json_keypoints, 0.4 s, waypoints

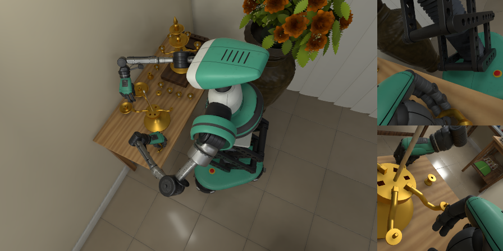R 604 -27 882, -3 1 -100, -24 97 1, 25, tips 15 27 125, 23 67 126, 7 66 126, -10 40 66, -21 40 59. L 382 186 738, 0 -1 -100, 74 67 0, 5, tips 15 -36 125, 24 -56 125, 5 -56 126, -10 -40 61, -21 -40 55. Base. Camera -24 602 2022, 20 -41 -89, -96 -27 -9
{"right": {"points": [608.1, -28.2, 1001.5, 609.6, -49.1, 881.2, 599.0, -5.7, 881.8], "thumb": [14.8, 27.0, 124.5], "index": [23.0, 67.0, 126.0], "middle": [6.7, 66.3, 125.7], "ring": [-9.7, 40.4, 66.0], "little": [-21.1, 39.5, 59.4]}, "left": {"points": [381.5, 186.5, 858.1, 390.8, 194.2, 738.1, 372.7, 177.6, 738.1], "thumb": [15.1, -36.3, 124.6], "index": [24.3, -55.7, 125.2], "middle": [5.5, -56.1, 125.5], "ring": [-9.5, -39.9, 61.2], "little": [-20.6, -39.8, 54.9]}, "base": [0.0, 0.0, 0.000]}

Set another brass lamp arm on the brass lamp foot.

{"right": {"points": [607.8, -28.2, 1001.7, 609.4, -49.3, 881.4, 598.8, -5.7, 882.0], "thumb": [14.9, 26.7, 124.5], "ring": [-9.8, 40.5, 65.4], "little": [-20.9, 39.5, 59.6]}, "left": {"points": [382.2, 186.5, 884.3, 390.0, 192.5, 764.3, 375.2, 179.1, 764.3], "thumb": [17.8, -58.7, 116.0], "index": [21.2, -45.5, 121.1], "middle": [5.2, -45.7, 120.5], "ring": [-9.5, -39.9, 59.1], "little": [-20.6, -39.8, 52.9]}}
